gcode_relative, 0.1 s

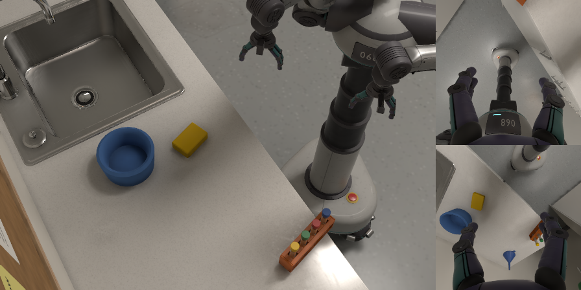R 279 -265 343, 1 0 -100, -2 100 0, 80, tips 0 -46 96, 8 45 97, -8 45 97. L 327 5 307, 0 -2 -100, 1 -100 2, 80, tips 0 46 96, 8 -45 97, -8 -45 97. Camera 1126 -137 1387, -49 -14 -86, -25 97 -1

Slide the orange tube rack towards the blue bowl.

T1 G91 G1 X5.9 Y4.2 Z-6.5 A0.7 B-1.4 C3.1 S61.4
T1 M100 (thumb) 0.0 2.9 0.2
T1 M100 (index) 0.0 -3.0 0.2
T1 M100 (middle) 0.0 -3.0 0.2
T2 G91 G1 X3.4 Y-8.1 Z-9.9 A-2.4 B-0.6 C0.3 S61.8
T2 M100 (thumb) 0.0 -2.8 0.2
T2 M100 (index) 0.0 3.0 0.2
T2 M100 (middle) 0.0 3.0 0.2
